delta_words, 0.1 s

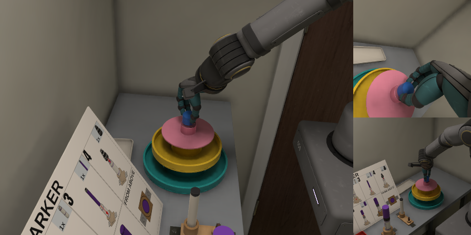R 50 442 636, 0 100 0, -45 0 89, 23, tips 14 19 104, 19 55 105, 3 54 105. Base. Camera 593, 3 58 81, 100 -5 0

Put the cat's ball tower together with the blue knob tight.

R right 1 down 2 cw 37 close 15t502520495i499488496m501496499 B500500500
